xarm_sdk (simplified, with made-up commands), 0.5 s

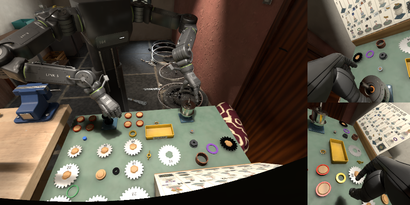R 470 -184 931, -3 12 -99, 97 26 1, 10, tips 13 23 105, 13 55 105, 5 37 62, -9 34 55, -18 33 50. L 600 148 967, 0 -8 -100, -100 -9 1, 61, tips 13 11 103, 13 -89 104, 5 -37 69, -9 -33 64, -18 -32 65. Base. Camera 934 -315 1404, -60 45 -66, 60 80 0
right.set_servo_cartesian([470.1, -184.3, 931.3, 179.7, -7.2, 105.0])
right.set_gripper_position(109)
right.move_thumb(12.8, 23.1, 104.5)
right.move_index(12.9, 55.5, 105.3)
right.move_middle(5.5, 36.6, 62.3)
right.move_ring(-8.7, 33.8, 55.4)
right.move_little(-18.1, 32.6, 49.9)
left.set_servo_cartesian([599.7, 148.4, 967.1, 179.6, -4.4, -84.8])
left.set_gripper_position(649)
left.move_thumb(12.5, 10.9, 103.1)
left.move_index(13.0, -89.3, 103.7)
left.move_middle(4.9, -37.1, 69.1)
left.move_ring(-8.7, -32.9, 64.2)
left.move_little(-17.8, -32.1, 64.5)
base.move(0.0, 0.0, 0.0)

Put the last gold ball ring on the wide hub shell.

right.set_gripper_position(112)
right.move_thumb(13.0, 23.0, 104.5)
right.move_index(12.9, 55.9, 105.3)
right.move_middle(5.4, 36.8, 61.8)
right.move_ring(-8.8, 33.8, 54.9)
right.move_little(-17.4, 32.6, 49.3)
left.set_servo_cartesian([594.7, 137.8, 962.4, 179.6, -4.4, -84.8])
left.set_gripper_position(514)
left.move_thumb(12.6, 1.6, 103.2)
left.move_index(12.9, -78.6, 101.9)
left.move_middle(4.9, -36.1, 63.1)
left.move_ring(-8.6, -33.6, 56.0)
left.move_little(-18.0, -33.1, 49.8)
base.move(0.2, 0.1, 0.0)
